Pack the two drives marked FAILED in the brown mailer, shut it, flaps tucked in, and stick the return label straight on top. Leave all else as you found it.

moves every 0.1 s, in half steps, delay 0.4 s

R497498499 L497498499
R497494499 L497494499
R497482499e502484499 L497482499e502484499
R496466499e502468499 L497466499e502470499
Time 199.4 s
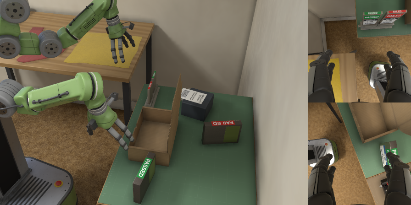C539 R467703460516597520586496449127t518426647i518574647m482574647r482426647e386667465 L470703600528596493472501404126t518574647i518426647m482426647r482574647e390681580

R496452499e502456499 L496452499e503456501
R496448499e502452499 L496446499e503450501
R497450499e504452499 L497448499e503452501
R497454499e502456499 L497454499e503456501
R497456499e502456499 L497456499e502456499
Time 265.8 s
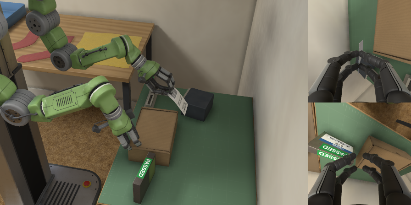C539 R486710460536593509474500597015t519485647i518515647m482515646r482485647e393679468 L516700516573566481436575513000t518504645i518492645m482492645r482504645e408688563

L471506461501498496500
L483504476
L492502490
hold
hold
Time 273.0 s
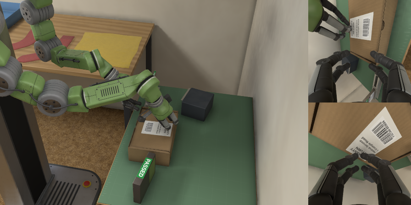C539 R520719493536591522450499587001t518492647i518508647m482510646r482492647e421673474 L496711524571568483433573512049t518533647i518468647m482467647r482532646e389685575

R479516501500504500500 L547478566500504517500
R460510506m500494498r500506498 L535482549500502513500
R442510510t500512495i500483492m500484492r500516492 L522488530501500508500
R436512510t500520489i500472483m500473484r500527483 L509494514
R436512510t500523486i500468479m500469480r500531479
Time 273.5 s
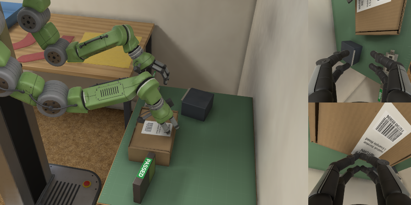C539 R520722490540590516463500593000t518494647i518506647m482507647r482495647e419675474 L512705546557580480422560516050t518533647i518467647m482467647r482533646e405684567

R436510510t501522487r500530480
R442504510i500469480
R457494511
R478488523
R496486542
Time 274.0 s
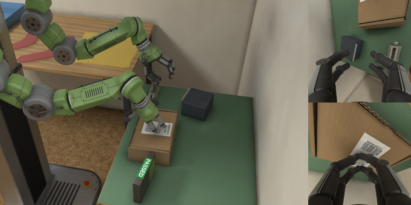C539 R505722493540590516463500593000t518495646i518505646m482506646r482496646e405679474 L515704550554582480419557516050t518533647i518467647m482467647r482533646e411682567

R504498545
R505508537
R513514519
R527512503500500500500
R540506494
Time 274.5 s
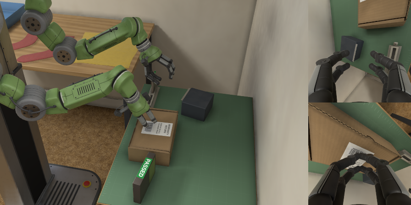C539 R501721501540590516463500593000t518495646i518505646m482506646r482496646e402679475 L516704550554582480419557516050t518533647i518467647m482467647r482533646e411682567

R551506488t500518490i500473484m500474485r500526485
R559506487t500514493i500479489m500480489r500520489
R560506489t500510496i500484493m500486493r500515493
R555502489t500505498i500490496m500492497r500508497
R549498489i500490496
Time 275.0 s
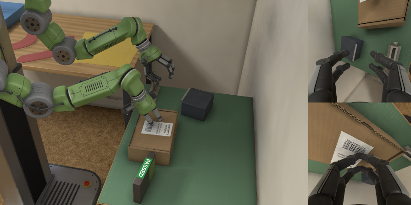C539 R509722502539591516463500593000t519496646i518505646m482506646r482496646e410677477 L515704550554582480420557516050t518533647i518467647m482467647r482533646e411682567

R534486488t500506497m500491496r500509496
R512468485i500490496m500492496r500509496
R487456471499500498500t500504498i500493497m500494497r500506497
R469458450497502499500t500493500i500505499m500505499r500494499
R459466428496502499500t500483500i500517500m500517500r500482500
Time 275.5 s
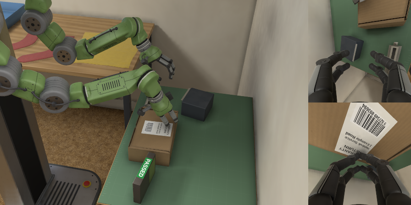C539 R522721500539591516463500593000t519494647i518506647m482507647r482495647e422672478 L516704550554582480419557516050t518533647i518467647m482467647r482533646e411682567

R452468409496502499500t500483500i500522500m500520500r500478500
R449470399496502499500t500484500m500517501r500482501
R445470394496502499500e460510472
R446470396494502502500t500496500e465508474
R446472398494502502500e470504477
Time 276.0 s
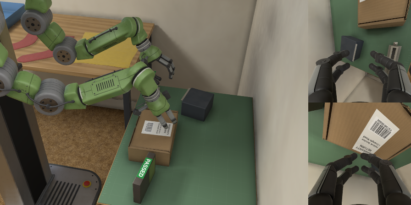C539 R515711485540591513464502593022t519480647i518518647m482519646r482482646e416673473 L515704550554582480419557516050t518533647i518467647m482467647r482533646e411682567

R450474409e477500478 Le502504499
R458478424496502501500
R469482443 L498498501
R480488463
R489494481497500499500
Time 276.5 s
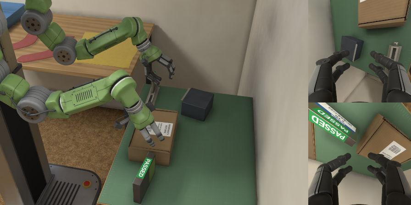C539 R502704458540591509466506594040t519472647i518528647m482528647r482472647e406675466 L515704550554582480419557516050t518533647i518467647m482467647r482533646e411683567

hold
hold
hold
hold
hold
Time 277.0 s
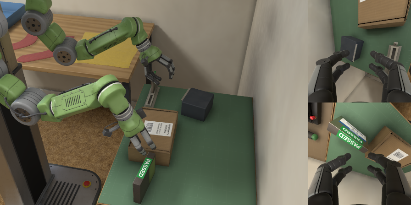C539 R497701449541591507466508594040t519472647i518528647m482528647r482472647e404675464 L516704550554582480419557516050t518533647i518467647m482467647r482533646e411683567

hold
hold
hold
hold
hold
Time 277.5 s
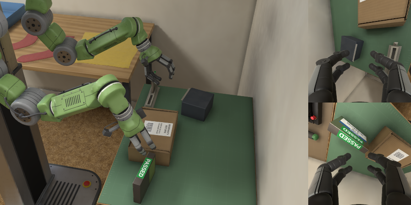C539 R497701449540591507466508594040t519472647i518528647m482528647r482472647e404675464 L515704550554582480419557516050t518533647i518467647m482467647r482533646e411683567

hold
hold
hold
hold
hold
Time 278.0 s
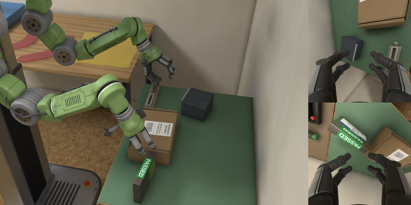C539 R497701449540591507466508594040t519472647i518528647m482528647r482472647e404675464 L515704550554582480419557516050t518533647i518467647m482467647r482533646e411683567

done
